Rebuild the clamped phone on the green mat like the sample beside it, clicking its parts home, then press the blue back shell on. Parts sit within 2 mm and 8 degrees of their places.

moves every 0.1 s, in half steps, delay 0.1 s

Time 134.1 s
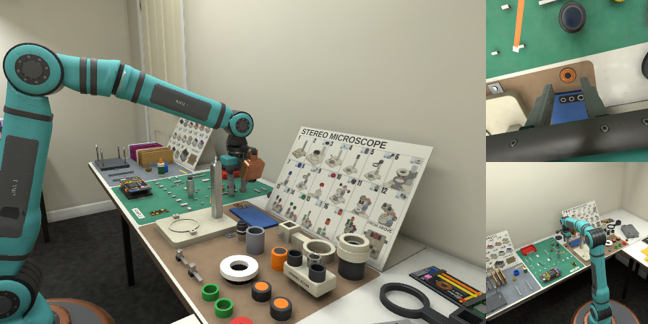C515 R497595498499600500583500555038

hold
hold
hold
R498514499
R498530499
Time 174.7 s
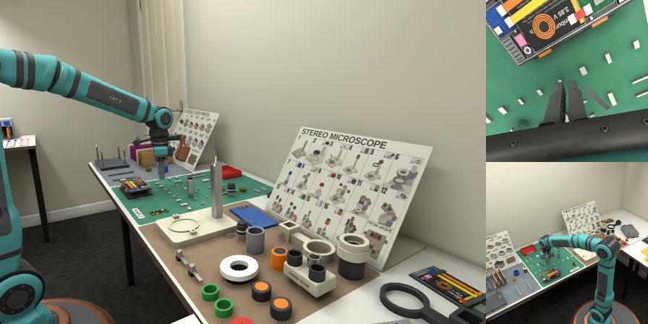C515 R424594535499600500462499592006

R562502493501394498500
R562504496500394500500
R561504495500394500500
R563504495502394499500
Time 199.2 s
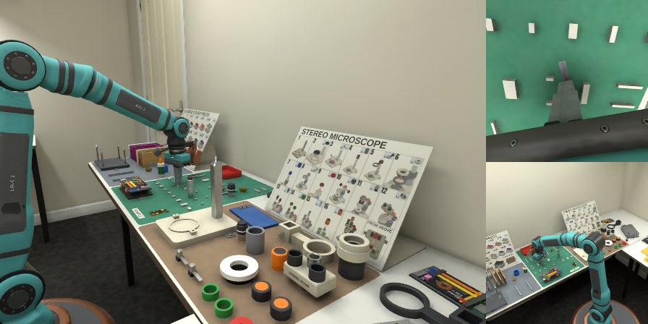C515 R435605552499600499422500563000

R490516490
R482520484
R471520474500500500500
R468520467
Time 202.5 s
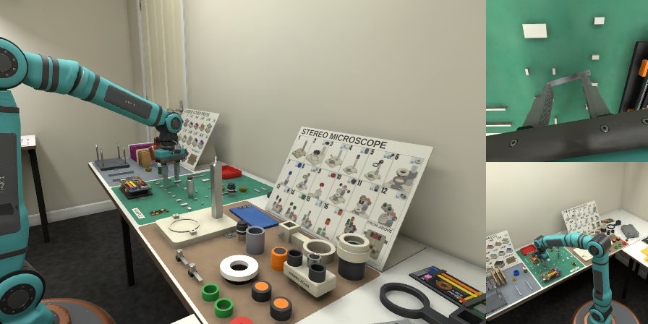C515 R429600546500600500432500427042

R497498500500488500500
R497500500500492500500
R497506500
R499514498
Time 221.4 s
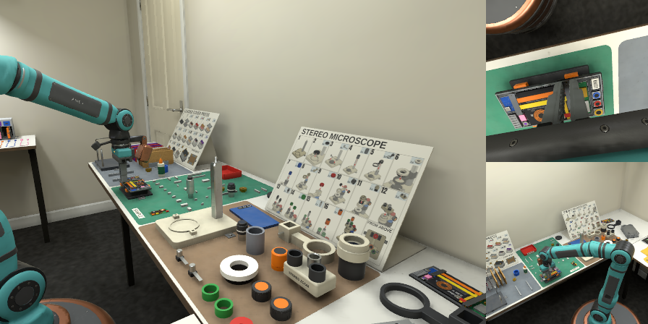C515 R388595532499600500443500582009

R532498520500500500495
R521506512
R510512507
R503518502
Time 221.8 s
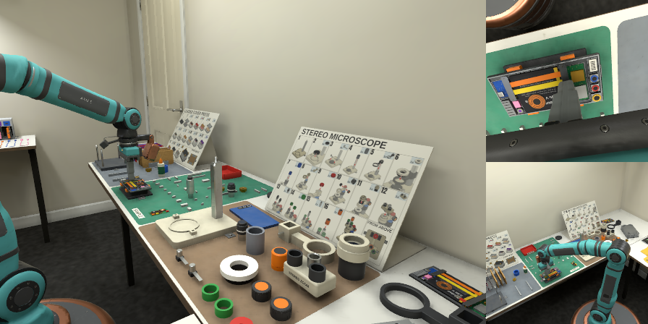C515 R393595536499600499443500582000

R500518500
hold
hold
hold
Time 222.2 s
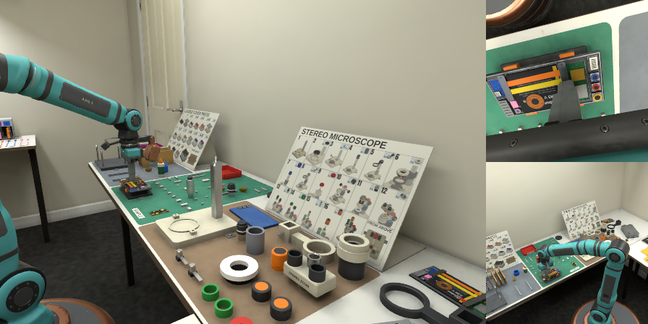C515 R394596536499600500443500582000

R500496500
R500476500
R501442498
R508410498501496498510
R539390496501488498509
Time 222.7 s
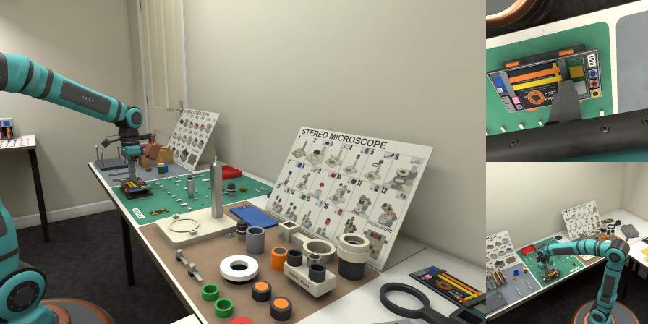C515 R394592536499600499443500582001

R578392496501476498505
R623420497500464500500
R655454495500456500507
R673480494500450500500
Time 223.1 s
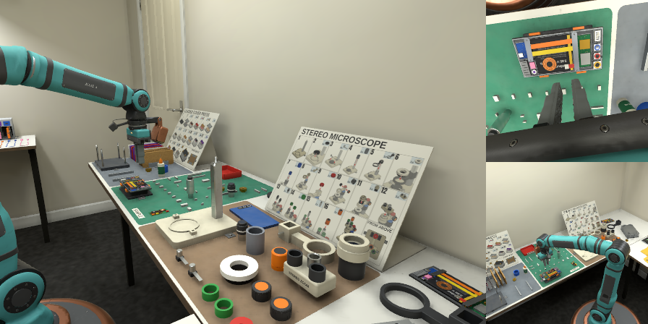C515 R406577536500600500433500575022

R681494493500448500508
R686498489500446500500
R685502485500446500507
R683506473500444500500
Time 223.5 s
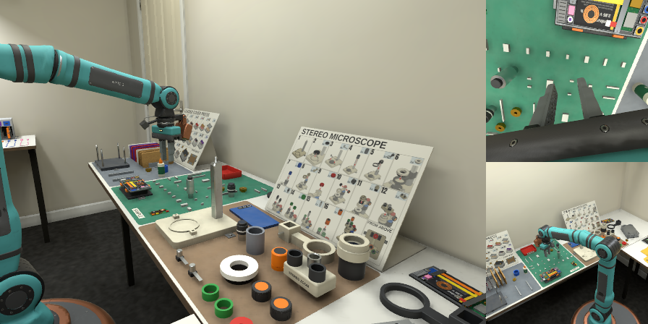C515 R433576535499600500416499554037

R680512459501442497508
R674518440501442497500
R665522422501440497508
R654528403499442498500
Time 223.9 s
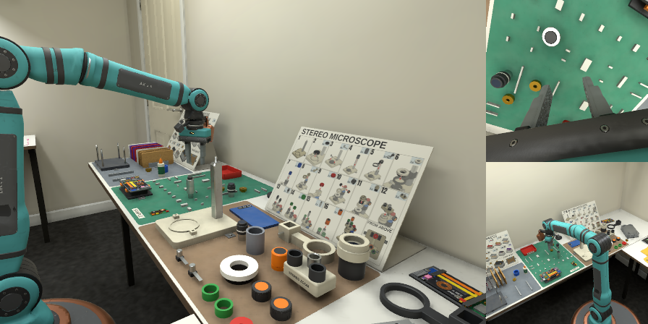C515 R460578529499600500404499527053

R642534386500442498507
R628538371500444498500
R615542361500446498508
R605544352500448498500
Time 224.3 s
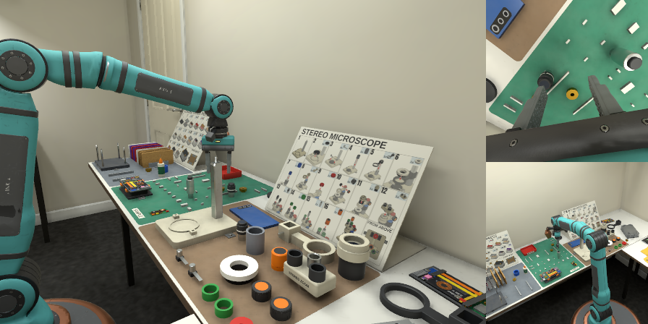C515 R482583513499600501400499497068

R598546350500448500507
R593544353498450500500
R585542362498454500508
R572536381499462498500
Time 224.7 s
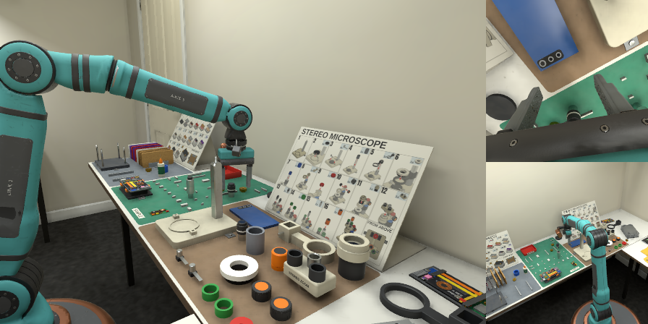C515 R497590491499600501405499470083

R558528404499470497507
R542520427499476497500
R531516446498482499500
R521510461500488500500
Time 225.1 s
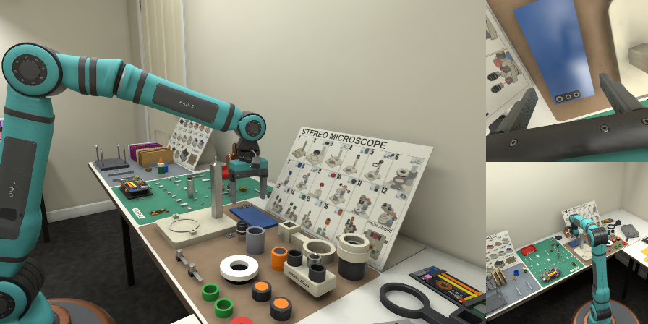C515 R507595476499600500411499455090

R515506472500492500500
R510502481500494500500
R506502485
R503500490
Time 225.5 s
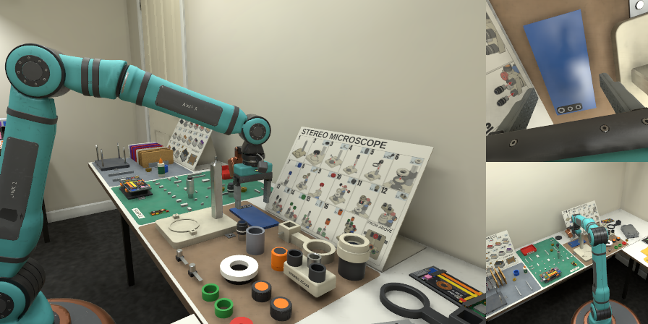C515 R509596472499600500413499451090

hold
hold
hold
R498512499
R497526498
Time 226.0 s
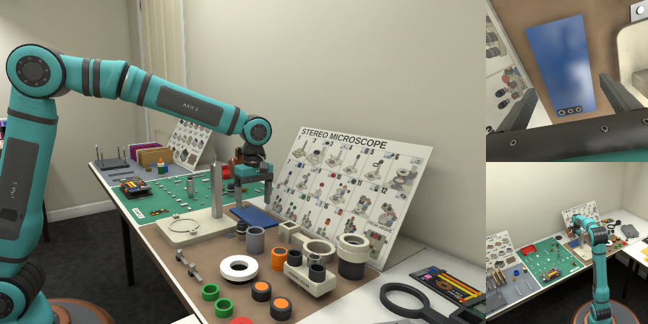C515 R510596471499600500413499450090

R497538498
R497538498
R497532498
R497524498
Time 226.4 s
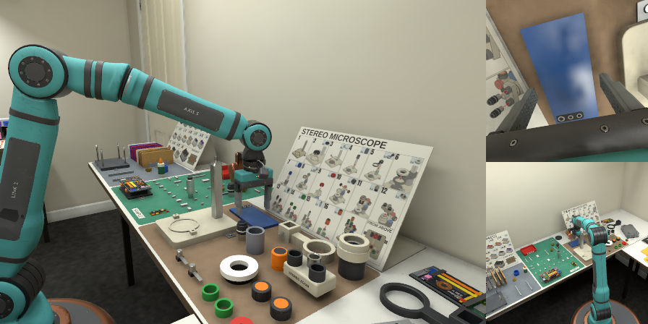C515 R510601471499600500413499450090

R498518499
R498512499
hold
hold
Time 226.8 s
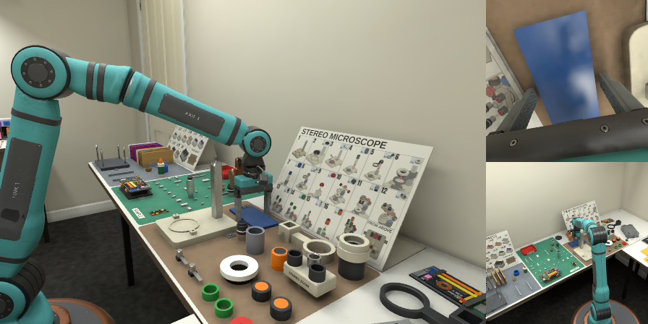C515 R510605471499600500413499450090

hold
hold
R498498499500500500485
hold
hold
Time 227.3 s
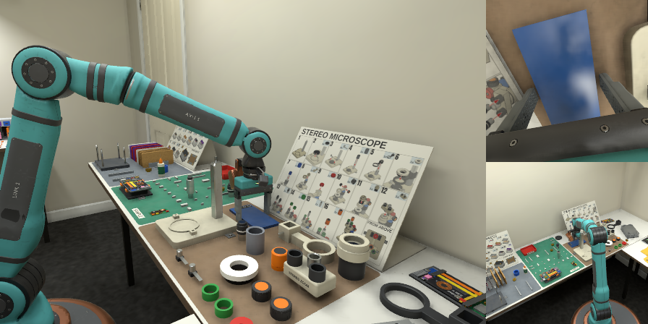C515 R510605471499600500413499450080

hold
R498488499
R498470499
R498438499
R498402499
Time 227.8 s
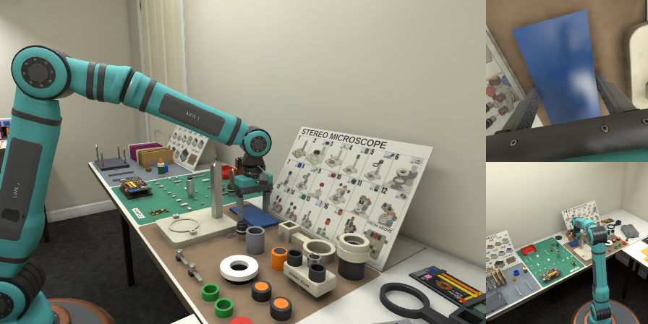C515 R510604471499600500413499450079

R489374507
R471356523
R443368551
R411400578
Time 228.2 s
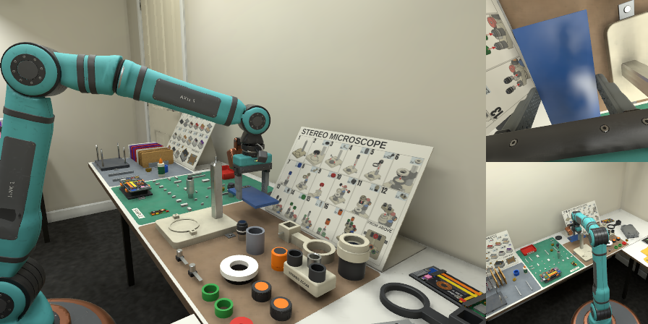C515 R508586473499600500413499450079

R388440604500498500500
R372470615
R365486619
R358494617
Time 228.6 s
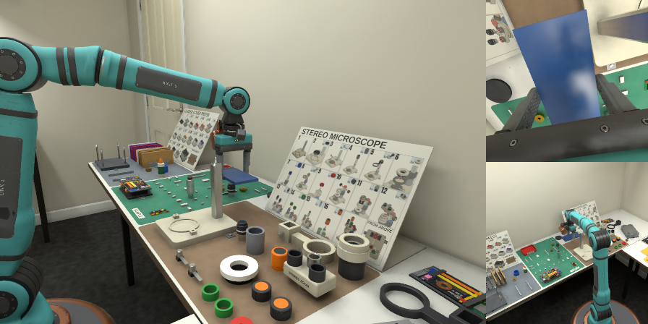C515 R492576488499600499414499450079

R352496611
R346498605502498501500
R342498596
R337498588502498501500
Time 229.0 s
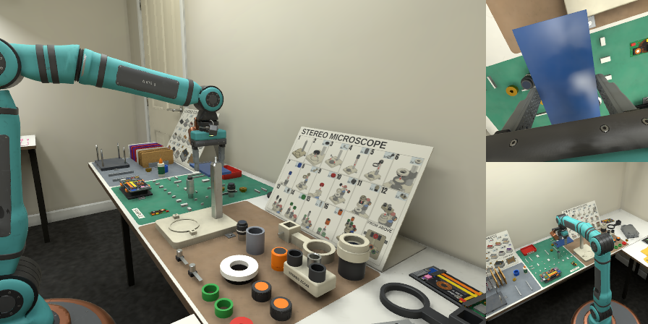C515 R470575505500600499414499449079

R332498580502496501500
R329498573
R325496563502496501500
R322498554502496501500
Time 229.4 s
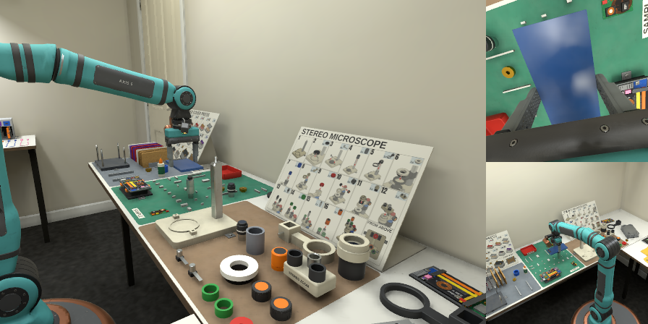C515 R445575518500600499415500448079

R319498546502496501500
R317498542502494501500
R326508537
R340526531501496503500
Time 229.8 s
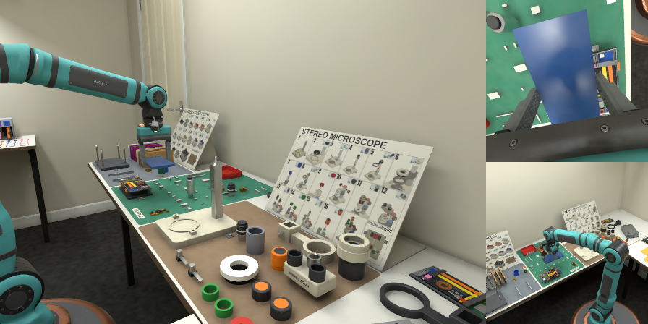C515 R418575525500600500416500446079

R373546523501496503500
R415562516
R452566507
R479560503
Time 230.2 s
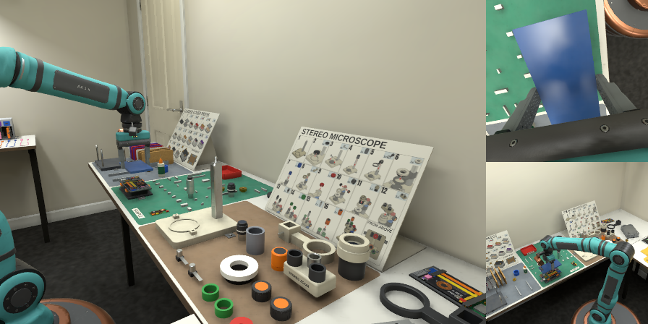C515 R400582529500600500417500444079

R490548501
R496536499
R498526499
R499518497
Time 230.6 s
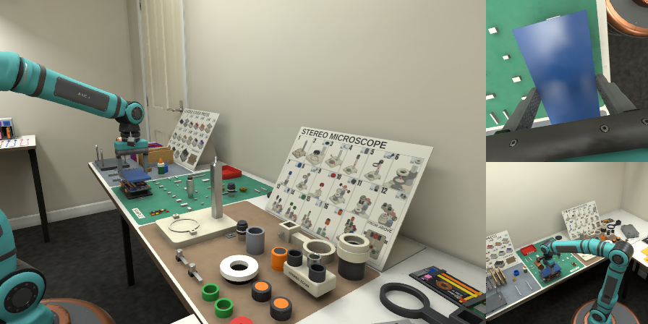C515 R398589530499600500417499444079

R499512497
hold
hold
hold
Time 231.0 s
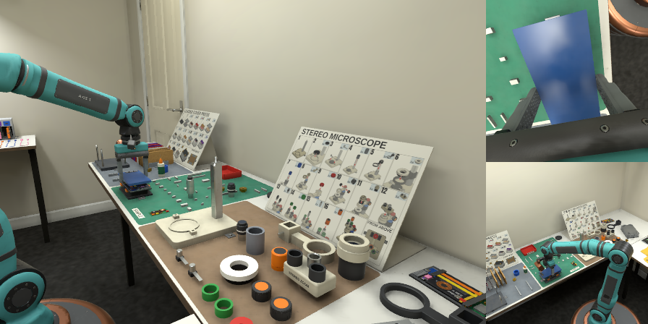C515 R398592530499600500417499444079

hold
R500508500
R500518500
R500526500501500503500
R498524499
R498520499
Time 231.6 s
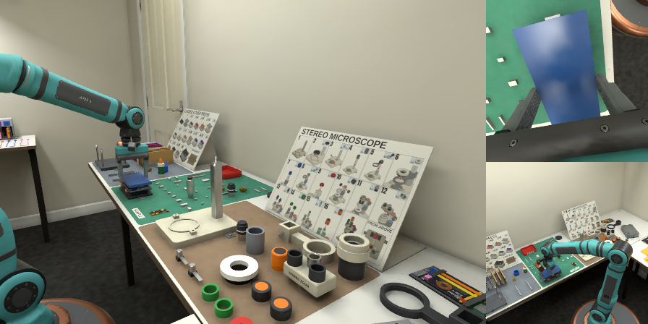C515 R398594530499600500417499444079

R499514497
hold
R499504497500500500510
R498500499500500500504
